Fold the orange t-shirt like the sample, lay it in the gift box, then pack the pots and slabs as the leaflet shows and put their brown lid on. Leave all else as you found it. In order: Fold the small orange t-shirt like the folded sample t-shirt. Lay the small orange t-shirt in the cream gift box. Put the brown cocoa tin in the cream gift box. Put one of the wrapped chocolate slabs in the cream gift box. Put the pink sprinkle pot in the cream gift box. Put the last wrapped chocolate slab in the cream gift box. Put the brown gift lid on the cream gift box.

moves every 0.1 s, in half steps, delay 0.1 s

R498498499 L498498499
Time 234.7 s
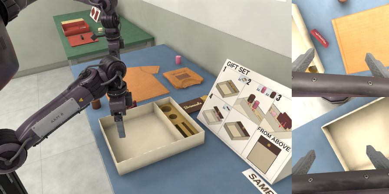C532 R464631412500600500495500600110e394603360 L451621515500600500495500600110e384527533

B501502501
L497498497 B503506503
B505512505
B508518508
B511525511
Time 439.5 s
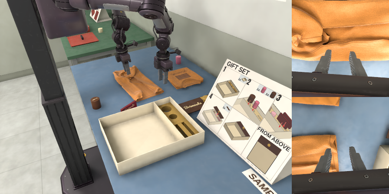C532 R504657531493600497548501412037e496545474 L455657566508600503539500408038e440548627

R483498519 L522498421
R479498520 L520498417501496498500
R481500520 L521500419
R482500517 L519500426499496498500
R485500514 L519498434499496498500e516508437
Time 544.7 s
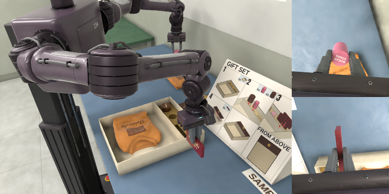C532 R525646402500600500407500463010e475551354 L532652611500600501599500484035e471562576

L486484414498504501500
L487490416498506499500
L487490416498506499500
L484490415500504500500
L484492415500504500500
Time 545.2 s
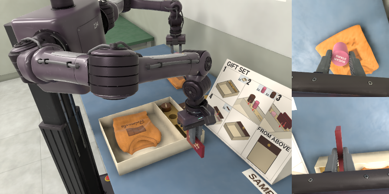C532 R525646402500600500407500463010e475551354 L529648586501600501598499479035e457560581

L486494414498506501500
L486494414
L488494412500504500500
L488494412500506500500
L486494413498506501500
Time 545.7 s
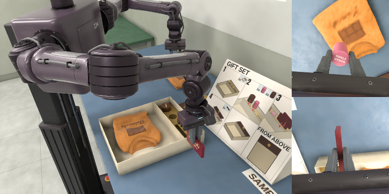C532 R525646402500600500407500463010e475551354 L526647565501600501597500475035e456559581

L486494413498504501500
L488496412500504500500
L488498412500506500500
L486498413500506500500
L486496413500504500500
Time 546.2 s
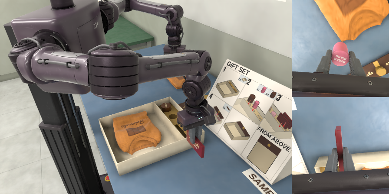C532 R525646402500600500407500463010e475551354 L523646541500600500596500471035e461560580

L486498413500504500500
L484498413498504501500
L484498415498504501500e560502477
L486500413500504500500e567500471
L488500412500504500500e571500464
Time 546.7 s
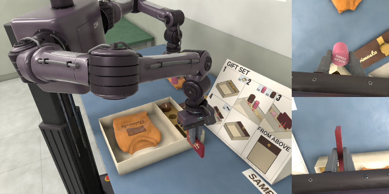C532 R525646402500600500407500463010e475551354 L519646515500600500594500467035e478561573

L485500411500504500500e571502457
Re504500505 L483500411500504500500e573488450
Re503502503 L484502413500504500500e573474442
L486500414498504499500e568468433
L484502415498504501500e565466430
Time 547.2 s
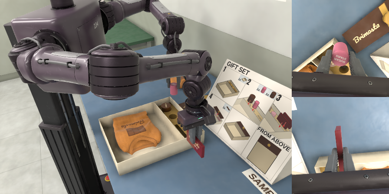C532 R525646402500600500407500463010e475551354 L516647494500600501593500464035e494558562

L486502419500504500500e563470420
L487504423e555482420
L489516430500502500500
L490524441
L492524457
